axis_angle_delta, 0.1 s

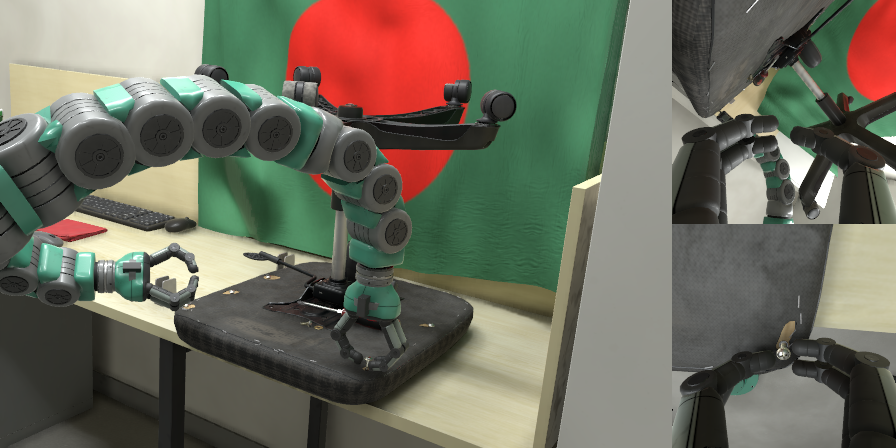R 646 -586 74, 0 0 -100, -5 -100 0, 15, tips 0 -17 129, 12 16 131, -12 15 130. L 681 -235 152, 58 -82 1, 58 42 70, 11, tips 0 15 130, 12 -13 131, -12 -14 131. Camera -406 -931 591, 90 36 -25, 39 -92 7

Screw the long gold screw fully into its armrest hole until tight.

right position: 0.1 -0.3 0.0; rotation: 0.00 0.00 1.00 30.3; gripper: 1.5; thumb: 0.0 0.0 0.0; index: 0.0 0.0 0.0; middle: 0.0 0.0 0.0
left position: 0.0 0.0 0.0; gripper: 1.1; thumb: 0.0 0.0 0.0; index: 0.0 0.0 0.0; middle: 0.0 0.0 0.0
